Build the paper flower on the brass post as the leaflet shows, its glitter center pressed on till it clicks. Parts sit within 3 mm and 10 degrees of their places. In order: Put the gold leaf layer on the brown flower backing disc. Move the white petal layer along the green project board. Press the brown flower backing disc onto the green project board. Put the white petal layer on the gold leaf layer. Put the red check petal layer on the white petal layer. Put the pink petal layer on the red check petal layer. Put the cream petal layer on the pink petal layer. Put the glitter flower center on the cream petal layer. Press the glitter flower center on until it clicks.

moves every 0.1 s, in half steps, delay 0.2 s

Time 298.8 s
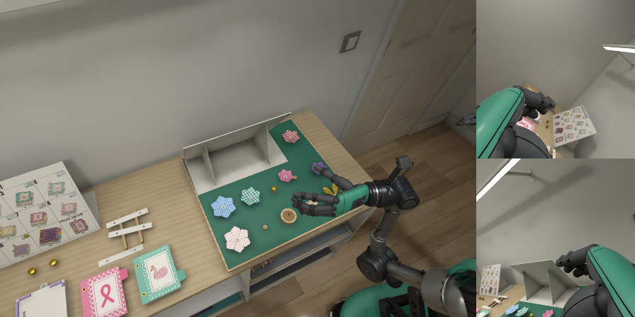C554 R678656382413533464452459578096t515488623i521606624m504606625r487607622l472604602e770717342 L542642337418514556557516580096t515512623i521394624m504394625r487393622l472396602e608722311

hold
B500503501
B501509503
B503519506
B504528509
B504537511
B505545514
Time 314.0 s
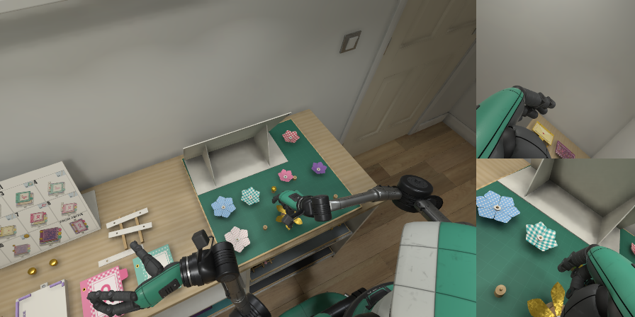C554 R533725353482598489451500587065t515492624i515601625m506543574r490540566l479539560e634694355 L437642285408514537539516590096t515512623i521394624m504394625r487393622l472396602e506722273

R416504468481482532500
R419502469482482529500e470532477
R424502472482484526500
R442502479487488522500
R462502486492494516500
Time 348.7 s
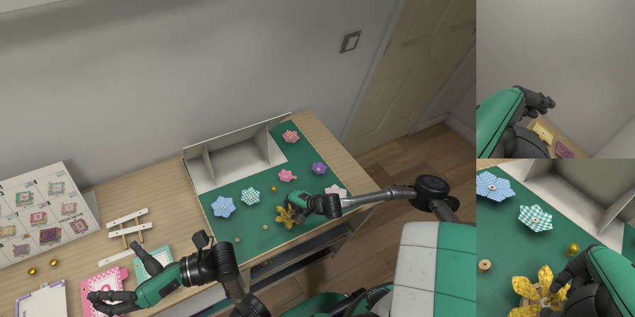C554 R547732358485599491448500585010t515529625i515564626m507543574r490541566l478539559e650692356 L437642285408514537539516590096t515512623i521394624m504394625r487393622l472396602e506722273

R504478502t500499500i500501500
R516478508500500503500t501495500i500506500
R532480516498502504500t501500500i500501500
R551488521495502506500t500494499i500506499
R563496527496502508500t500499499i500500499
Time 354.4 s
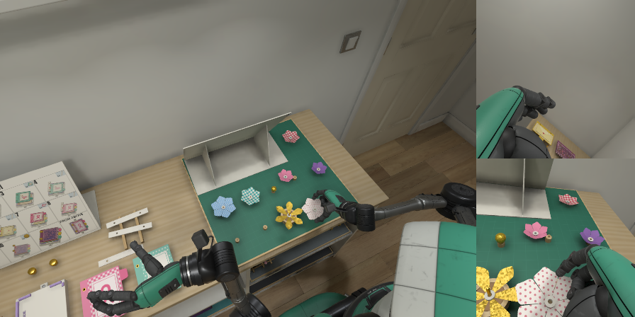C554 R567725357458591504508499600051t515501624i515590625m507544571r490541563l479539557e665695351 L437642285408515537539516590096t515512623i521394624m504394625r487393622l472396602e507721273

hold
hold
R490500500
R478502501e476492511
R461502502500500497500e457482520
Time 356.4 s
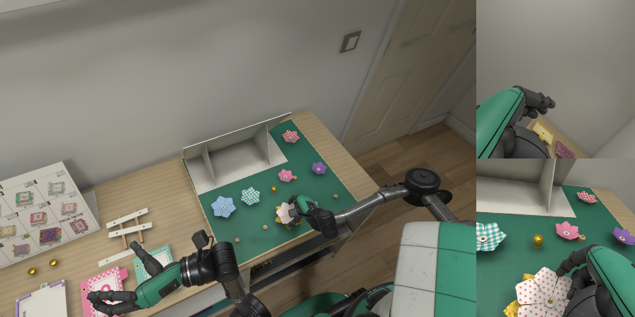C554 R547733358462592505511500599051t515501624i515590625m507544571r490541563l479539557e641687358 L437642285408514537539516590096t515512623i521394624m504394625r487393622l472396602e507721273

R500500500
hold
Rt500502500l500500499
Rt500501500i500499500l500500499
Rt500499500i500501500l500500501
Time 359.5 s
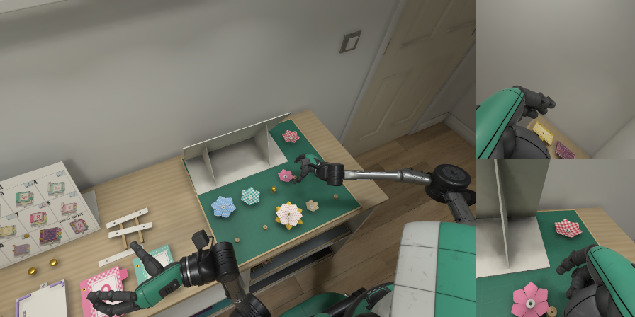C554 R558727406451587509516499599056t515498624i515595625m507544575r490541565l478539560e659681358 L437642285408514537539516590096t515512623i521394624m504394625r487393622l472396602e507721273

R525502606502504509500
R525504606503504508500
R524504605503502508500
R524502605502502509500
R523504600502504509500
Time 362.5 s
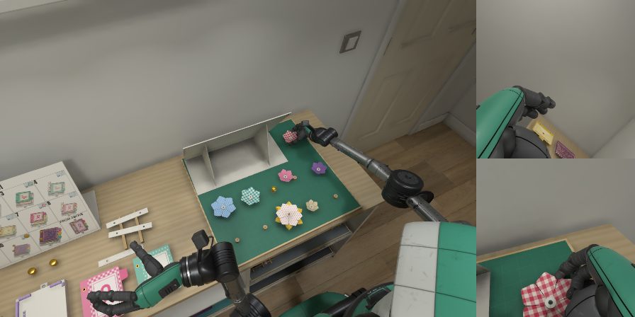C554 R561740459439578513521500598042t516507624i515585625m506544574r490541566l479539560e626686357 L437642285408514537539516590096t515512623i521394624m504394625r487393622l472396602e507721273

Rm500500497r500500497l500500498
Rt499503500
R500498500l500500498
R500490500m500500499r499500499
R500482500m500500499
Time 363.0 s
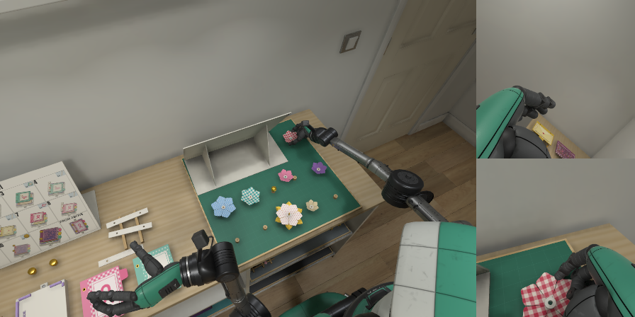C554 R561740459440579514522500598042t516507624i515584625m506544572r491540564l479539557e626686357 L437642285408514537539516590096t515512623i521394624m504394625r487393622l472396602e507721273

R502478499
R504480492
R512476476500496500500
R521472454500490500500
R532474433500486497500
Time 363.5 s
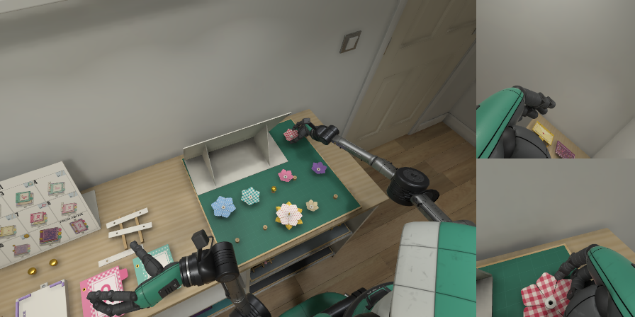C554 R562735457440579513521500598042t515507624i515584625m506544571r490540563l479539557e634684359 L437642285408514537539516590096t515512623i521394624m504394625r487393622l472396602e507721273

R537478417500482497500
R538482411499480498500
R537482410499480498500
R530482407499480498500
R523486405499480498500
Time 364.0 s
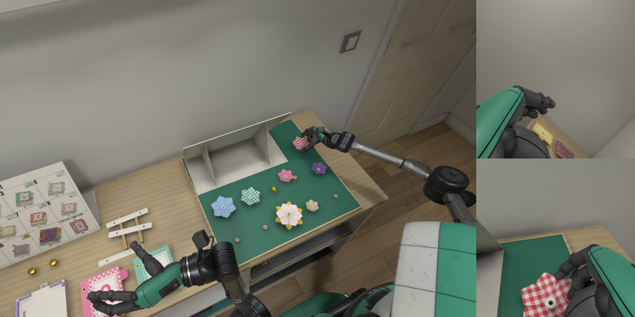C554 R571730436440580505507499600042t515507624i515584625m506544571r490540563l479539557e663682356 L437642285408514537539516590096t515512623i521394624m504394625r487393622l472396602e507722273

R505490401498478497500
R490492397498478497500t501503500
R479494396499478498500
R475494394500476497500
R472496393499476496500
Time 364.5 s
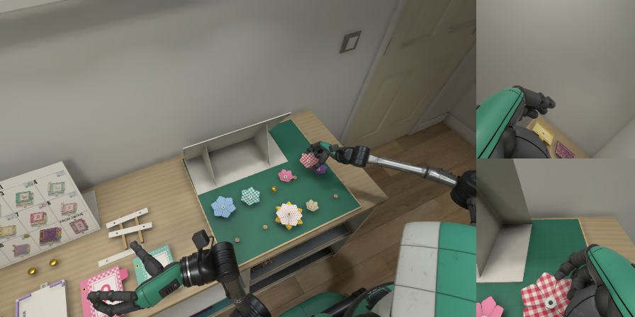C554 R571727409442581494489499599042t515507624i515584625m506544571r490540563l479539557e677680351 L437642285408514537539516590096t515512623i521394624m504394625r487393622l472396602e507722273

R472496393498476497500e514492495
R475496394498478497500
R473494395500478497500
R475494396500478497500
R476496405499480498500
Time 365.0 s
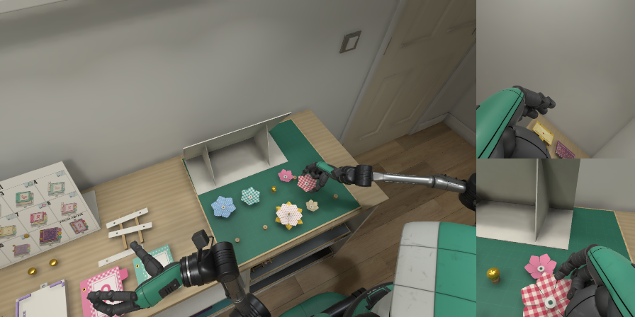C554 R565726381446583483470500595042t516507624i515584625m506544571r490540563l479539557e680679349 L437642285408514537539516590096t515512623i521394624m504394625r487393622l472396602e506722273

R483498428499484498500
R487498452499488498500
R493498478
hold
hold
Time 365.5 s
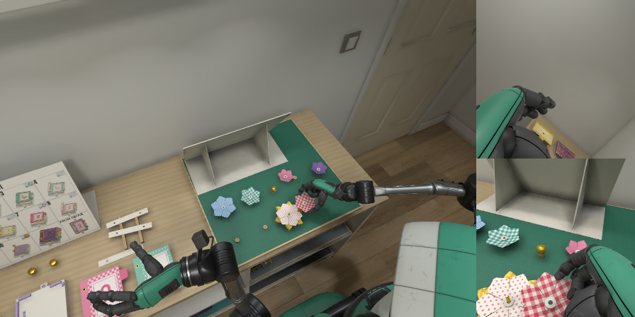C554 R561725365450583477458500591042t516507624i515584625m506544571r490540563l479539557e679680350 L437642285408514537539516590096t515512623i521394624m504394625r487393622l472396602e506722273

hold
R492500496
R483500490
R467500482
R455500476501502502500
R448502474
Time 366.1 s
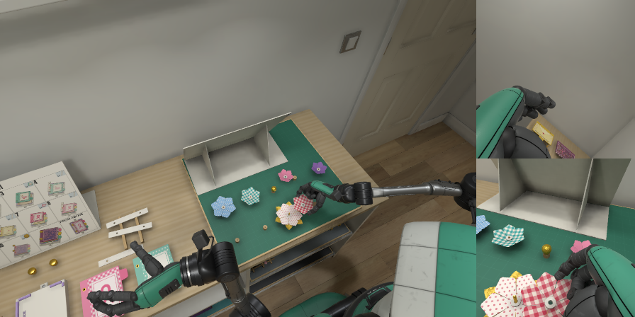C554 R557725363450583476458501591042t516507624i515584625m506544571r490540563l479539557e676681351 L437642285408514537539516590096t515512623i521394624m504394625r487393622l472396602e506722273

R452504476e449512519
R466506481
R480508490
R492510496
R498514497
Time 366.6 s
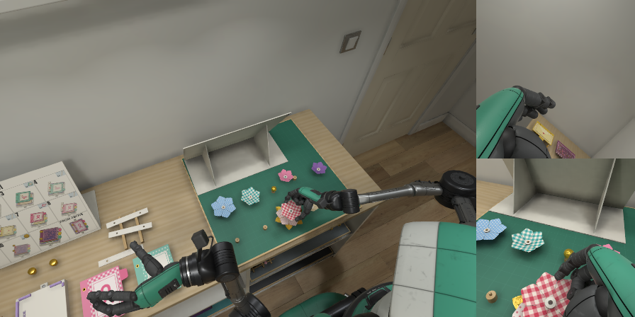C554 R547727358450583477459500591042t516507624i515584625m506544571r490540563l479539557e666685355 L437642285408515537539516590096t515512623i521394624m504394625r487393622l472396602e506722273

R500516500
R500516500
R500512500
R500508500
hold
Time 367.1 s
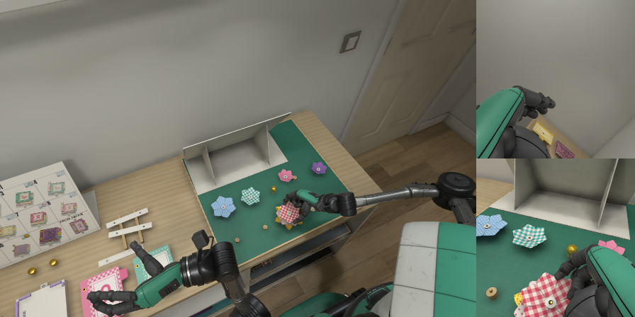C554 R546731358450583477459500591042t516507624i515584625m506544571r490540563l479539557e665687354 L437642285408514537539516590096t515512623i521394624m504394625r487393622l472396602e506722273

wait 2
Rt500501500i500498500
Rt500501500i500499500
Rt500499500i500501500
Rt500498500i500502500
Rt500497500i500503500
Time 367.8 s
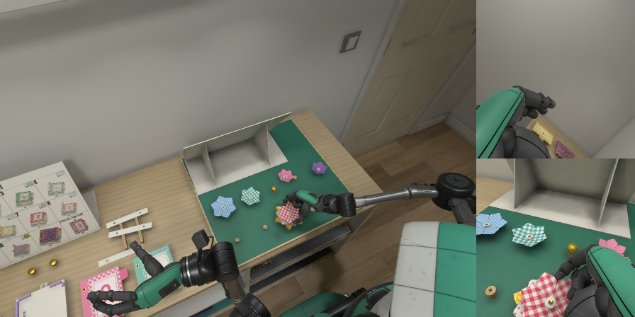C554 R546731358450583477459500591043t515506624i515584625m506544571r490540563l479539557e665687354 L437642285408514537539516590096t515512623i521394624m504394625r487393622l472396602e506722273

Rt500497500i500503500
Rt500497500i500505500m500500501r500500501l500500501
Rt500499500m500500502r500500502l500500502
Rm500500503
Rr500500502
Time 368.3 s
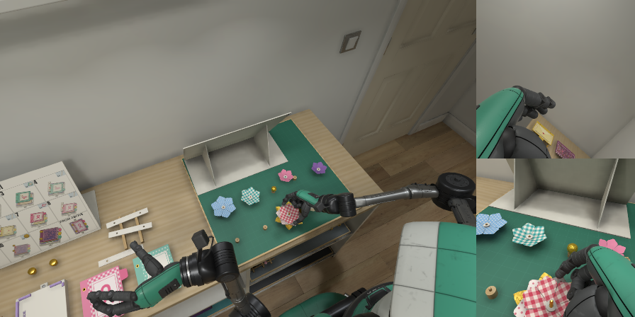C554 R546731358450583477459500591049t515503624i515590625m506544572r490540564l478539558e665687354 L437642285408514537539516590096t515512623i521394624m504394625r487393622l472396602e506722273

R502498499t500497500i500504500l501500501
R502496499m500500501
R500488500t500497500
R500478500
R501474502502502499500t500501500i500499500
R501480504t500501500
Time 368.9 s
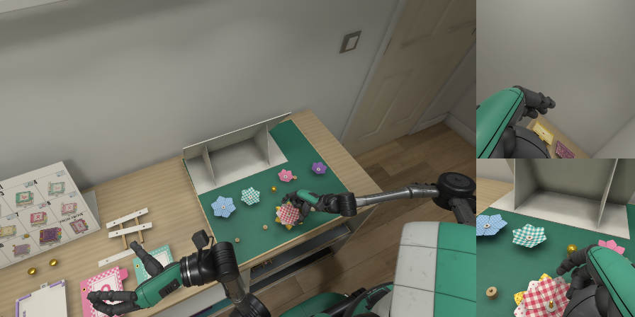C554 R547729358449583477459500591054t515500624i515594625m506543574r490540566l479539559e665686355 L437642285408514537539516590096t515512623i521394624m504394625r487393622l472396602e506722273

R503484518499508498500t500502500i500497500
R509486538499518498500t500503500i500496500m500500498r500500499l500500499
R515490559500528497500t500504500i500495500m501500500r500500501l500500501
R517496572502534496500t500504500m500500499r500500499l500500499
R517500580502536496500t500502500m500500501r500500501l500500501
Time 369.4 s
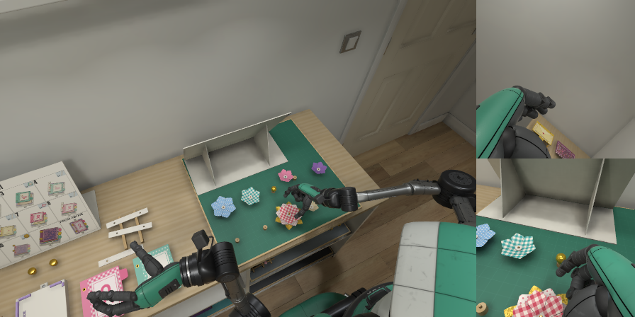C554 R548725365449584484470501596048t515503624i515590625m506544573r490540566l479539559e665684355 L437642285408514537539516590096t515512623i521394624m504394625r487393622l472396602e506722273

R517502582502538496500
R517502582502538496500
R517502580502538496500
R516502578502538496500
R517500575502536496500
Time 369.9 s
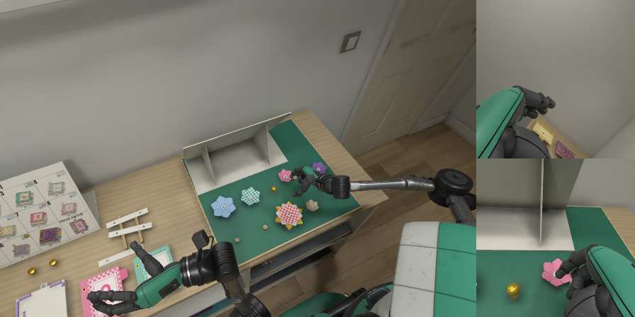C554 R553726388449586502503500600046t515505624i515588625m506544574r490540566l478539560e661684356 L437642285408514537539516590096t515512623i521394624m504394625r487393622l472396602e506722273

R514500565502530496500
R509500546500522497500
R505500524502512499500
R503498510
hold
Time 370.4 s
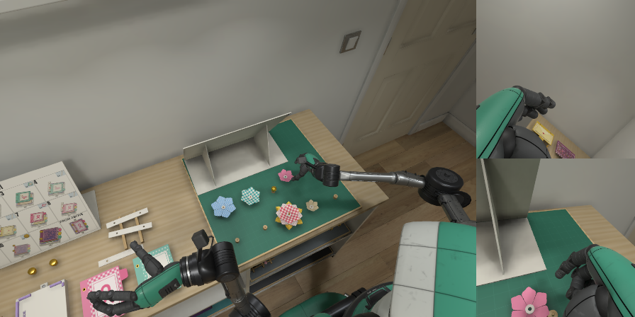C554 R556726403454588514526499596046t515505624i515588625m506544574r490540567l478539560e655684358 L437642285408515537539516590096t515512623i521394624m504394625r487393622l472396602e506722273

R500500500500500500500
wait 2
R494506499
R487516500
R477530502498500501500
R471540504498500504500
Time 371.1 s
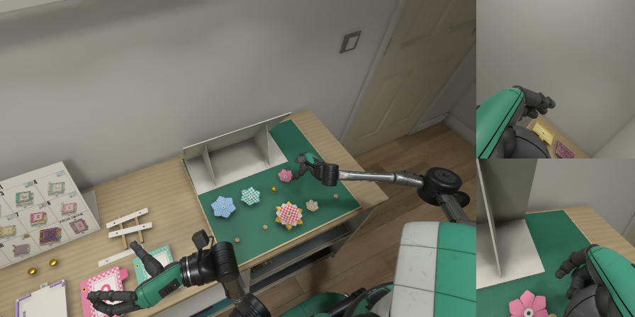C554 R555728403454588514526499596046t515505624i515588625m506544574r490540567l478539560e654685358 L437642285408514537539516590096t515512623i521394624m504394625r487393622l472396602e506722273

R471544504
R477542502
R486532501
R494524499t500503500i500496500
R500516500t500508500i500491500
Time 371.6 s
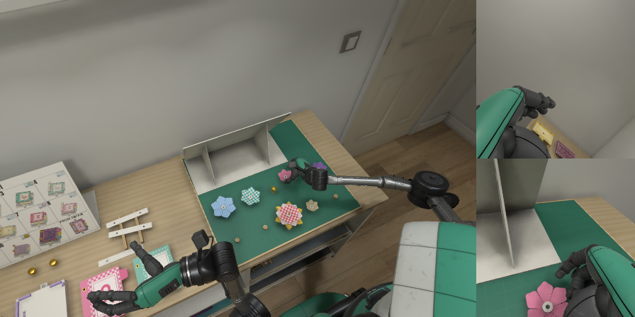C554 R548738404452587513526500596046t515505624i515588625m506544574r490540567l478539560e647690357 L437642285408515537539516590096t515512623i521394624m504394625r487393622l472396602e506722273

R500510500i500493500
Rt500503500i500497500m500500499r500500498l501500499
Ri500498500m500500501r500500499
Rt500503500i500496500
Rm500500501r500500501
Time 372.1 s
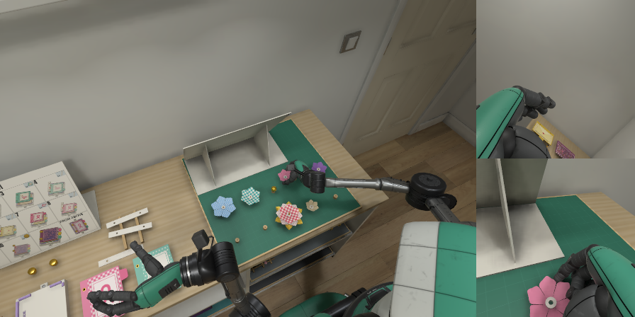C554 R548741404452587513527500596035t515511624i515580625m506544574r490540565l479539559e647691357 L437642285408514537539516590096t515512623i521394624m504394625r487393622l472396602e506722273

Rt500504500
Rt500502500i500497500m500500498r500500499
Rm500500497r500500498l500500499
Rt500503500m500500497r500500497l500500498
R500498500m500500498
R500490500
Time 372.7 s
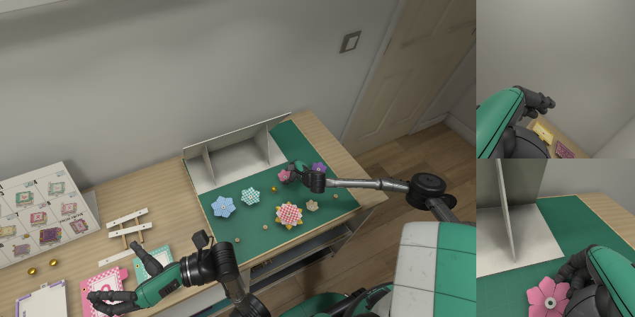C554 R548741404452587513527500596033t515513624i515578625m506544572r490540564l479539558e647691357 L437642285408514537539516590096t515512623i521394624m504394625r487393622l472396602e506722273

R502482499
R502480499498498501500
R502480493
R506472478500498500500
R510464457501496502500
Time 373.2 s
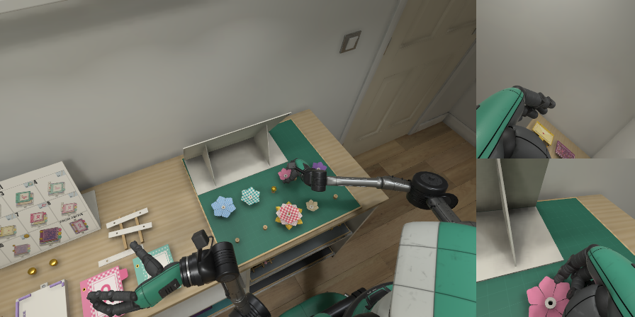C554 R548737403452587512526501597033t515513625i515578625m506544571r490540563l479539557e648689357 L437642285408514537539516590096t515512623i521394624m504394625r487393622l472396602e506722273

R515462436501492502500
R519466423500490500500
R522474413498490501500
R523480408498490501500
R522486403498490501500
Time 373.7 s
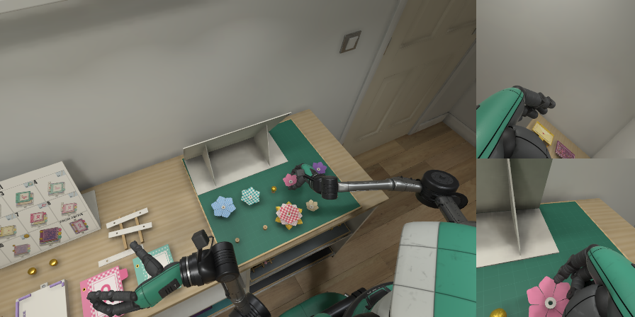C554 R552728387450586510520501598033t515513625i515578625m506544571r490540563l479539557e656687357 L437642285408514537539516590096t515512623i521394624m504394625r487393622l472396602e506722273

R521488402498490501500
R522490406500490500500
R521490412500492500500
R517492432498494501500
R509496456498496501500
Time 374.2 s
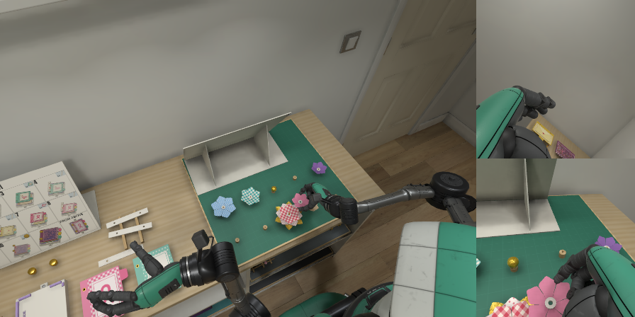C554 R558725362449586505512501599033t515513625i515578625m506544571r490540563l479539557e661688355 L437642285408514537539516590096t515512623i521394624m504394625r487393622l472396602e506722273

R503498478
R501500492500498500500
hold
hold
R490502500
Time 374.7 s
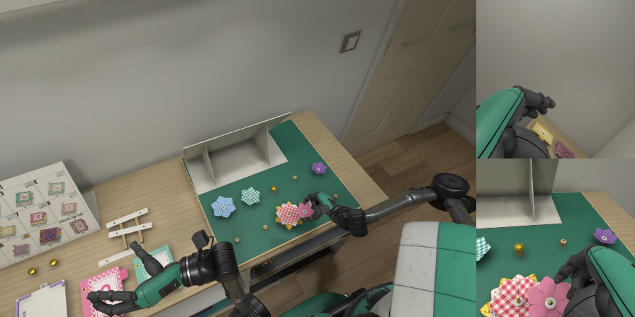C554 R559724356448585504509501600033t515513625i515578625m506544571r490540563l479539557e662688355 L437642285408514537539516590096t515512623i521394624m504394625r487393622l472396602e506722273

R480502500502500499500e475496506
R464506502
R451508505503500498500
R450510503
R458510501
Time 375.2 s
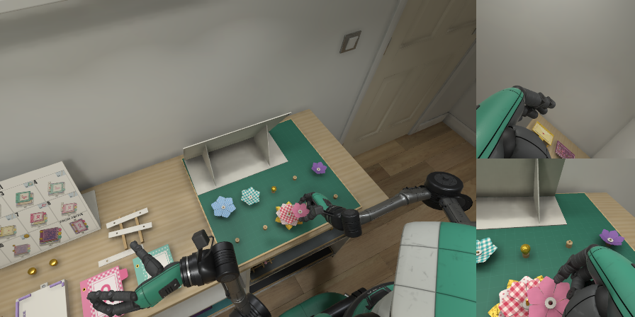C554 R553726357449586505509500600033t515513625i515578625m506544571r490540563l479539557e654689356 L437642285408514537539516590096t515512623i521394624m504394625r487393622l472396602e507721273

R476512501503500500500
R490512500
R497512500
R500512500
R500510500
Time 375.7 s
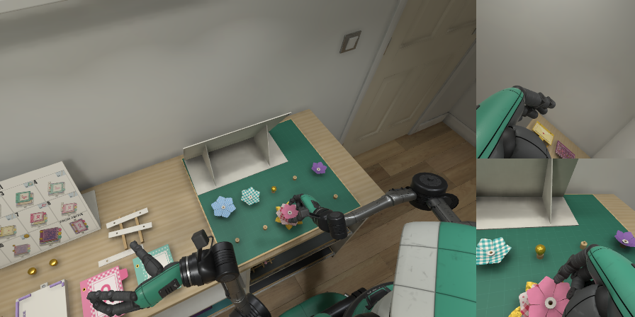C554 R547729357449586506509498600033t515513625i515578625m506544571r490540563l479539557e648691357 L437642285408514537539516590096t515512623i521394624m504394625r487393622l472396602e507721273

R501506502
R501504502t500503500i500496500m500500499r500501499l500501499
Rt500503500
Rt500502500i500501500m500500503r500500502l500500502
Rr500499503
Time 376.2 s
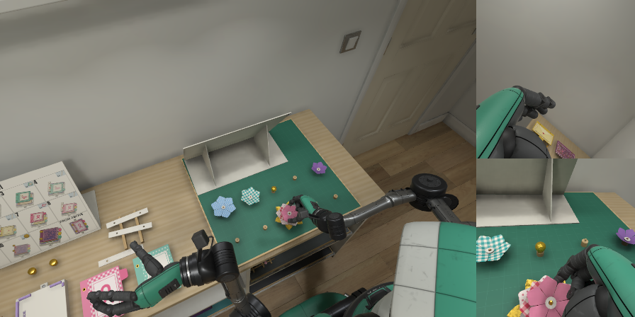C554 R547731357449586506509498600027t515516625i515574625m506544571r490541562l478540556e648691356 L437642285408514537539516590096t515512623i521394624m504394625r487393622l472396602e507721273

Rr500500502
Rt500499500i500501500r500500502l500500501
Rt500494500i500507500r500500501
Rt500492500i500508500
hold
hold
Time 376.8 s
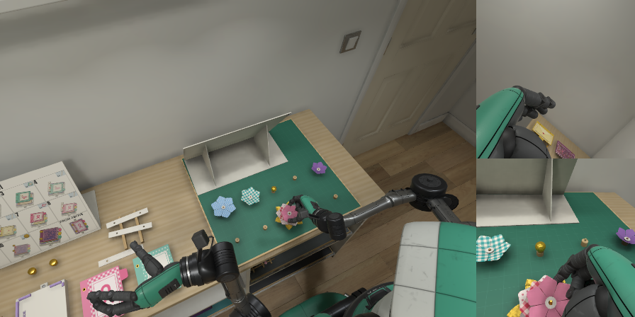C554 R547730357449586506509498600035t515513625i515582625m506544574r490540566l478539559e648691356 L437642285408514537539516590096t515512623i521394624m504394625r487393622l472396602e507721273

hold
hold
R500498500t500496500i500504500
hold
hold
Rt500498500
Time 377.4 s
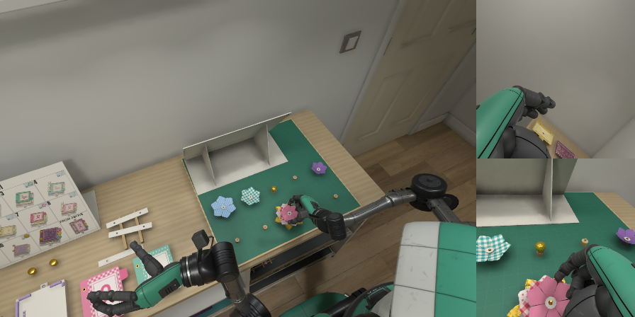C554 R547730357449586506509498600042t515508625i515586625m506544574r490540566l478539559e648691356 L437642285408514537539516590096t515512623i521394624m504394625r487393622l472396602e507721273

R500498500
hold
hold
R500498500
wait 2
R502486499
R502474499t500502500i500499500
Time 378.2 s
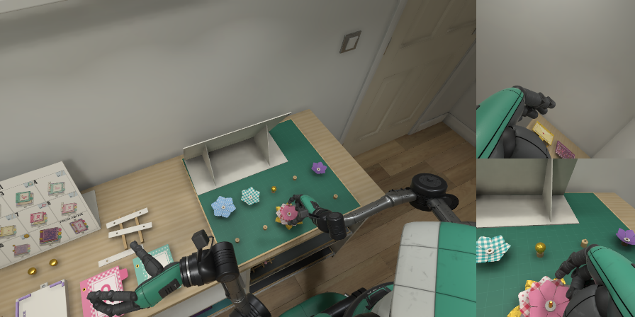C554 R547730357449586506509498600046t515505625i515588625m506544574r490540566l478539559e648691356 L437642285408514537539516590096t515512623i521394624m504394625r487393622l472396602e507721273

R504476502500498500500i500496500m500500499r500500499l501500500
R510486507498494501500t500501500i500497500m500500501r499500500
R526494515498484504500t500501500m500500501r499500500
R544496525499476506500t500503500i500497500m500500499r500500499l500500499
R556498531499470506500t500504500i500498500m499500500r501500500l500500501
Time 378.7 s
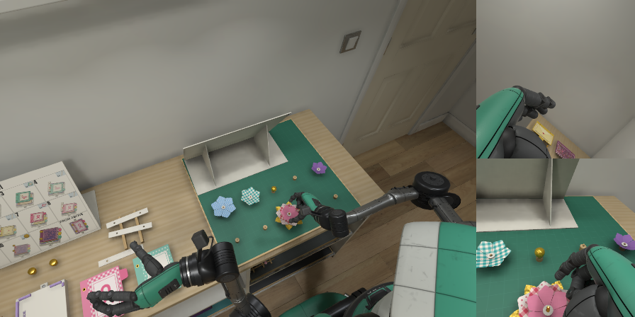C554 R548726358448586504506499600043t515506625i515585625m506544574r490540566l479539559e654688357 L437642285408514537539516590096t515512623i521394624m504394625r487393622l472396602e507721273

R560500533498468507500t499500500i500499500m499500500l500500501
R560502533496466508500t500502500i501497500m500500499r500500499l501500500
R560502533496464508500t500501500i500501500m501500500r500500501l501500500
R561502534498464507500t500502500i500497500m501500500r499500500l500500499
R562500533498466507500i500501500m500500501r500500501l500499500
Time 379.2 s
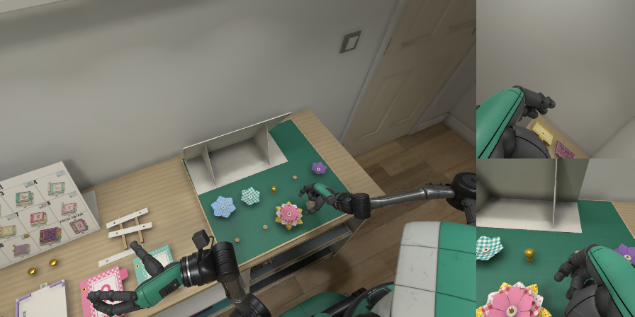C554 R562725365444582488479500598038t515509625i515582625m506544573r490540565l479539559e681680348 L437642285408514537539516590096t515512623i521394624m504394625r487393622l472396602e507722273

R558500531496466508500i500501500
R553500527496468508500
R540498523498476507500
R526498515498484504500l500501500
R512500506
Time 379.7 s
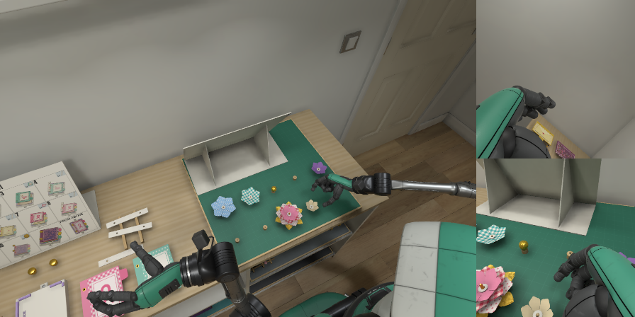C554 R577725372444577470452499588038t515510625i515583625m506544574r490540566l479539559e694673339 L437642285408514537539516590096t515512623i521394624m504394625r487393622l472396602e507722273

R504500502
hold
hold
hold
R494504495
R486510491501498502500
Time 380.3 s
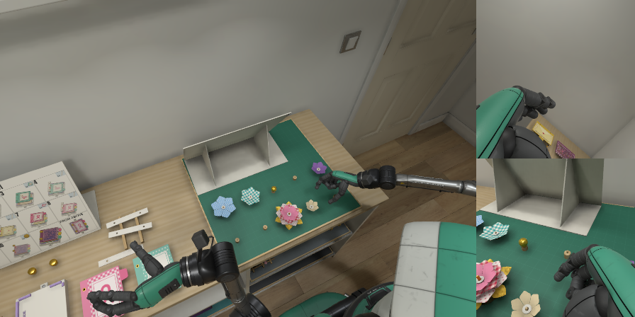C554 R579725374445577467448499585038t515510625i515583625m506544574r490540566l479539559e695673338 L437642285408514537539516590096t515512623i521394624m504394625r487393622l472396602e507721273

R475520484500498503500
R467528480500500503500
R467530480
R474528485500500503500
R486526491
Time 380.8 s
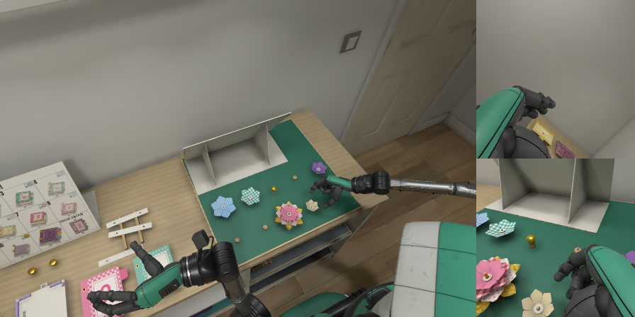C554 R573730370444576466447499585038t515510625i515583625m506544574r490540566l479539559e691676342 L437642285408514537539516590096t515512623i521394624m504394625r487393622l472396602e507721273

R495522496t500502500i500497500
R499514498t500508500i500491500
R500508500t500511500i500489500
Rt500501500i500499500
Rt500502500i500498500m500500499r500500498l500500499
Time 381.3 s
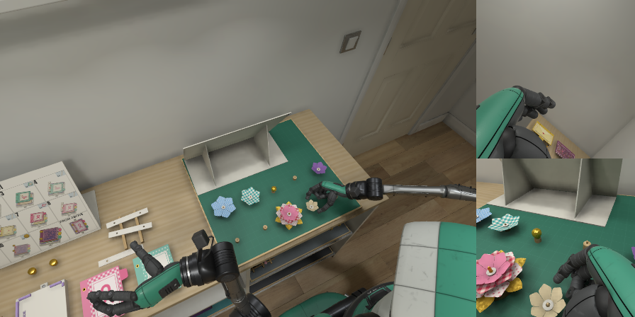C554 R571735369443575466447498585028t515517625i515575625m506544574r490540566l479539559e689679343 L437642285408514537539516590096t515512623i521394624m504394625r487393622l472396602e507721273

Rt500502500i500497500m500500497l500500498
Rr500500498
Rt500503499i500496499m500500498r500501498
R500500500t500504499m500500499l501500499
Rm500500499
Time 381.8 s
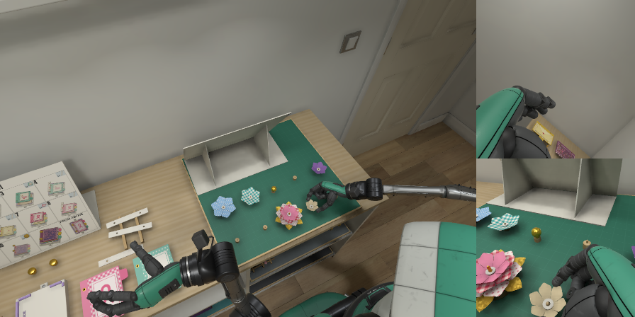C554 R571735369443575466447498585025t515518625i515573625m506544571r490540564l478539558e689679343 L437642285408514537539516590096t515512623i521394624m504394625r487393622l472396602e507721273

Ri500497500
hold
Rt500500501i500501501m500500504r500499503l500500503
Rt500494501i500508501m500499503r500500502l500500502
Rt500491500i500511500m500500502r500500502
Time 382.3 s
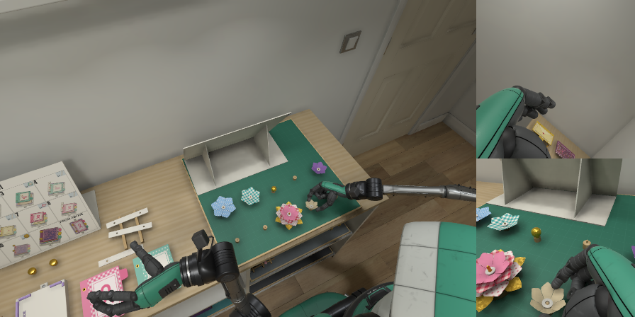C554 R571735369443575466447498585020t515522624i515570625m506543571r490541563l479539557e689679343 L437642285408514537539516590096t515512623i521394624m504394625r487393622l472396602e507721273

Rm500501501r500500501l500500501
hold
Rm500500501
hold
Rt500496500i500503500
R500496500
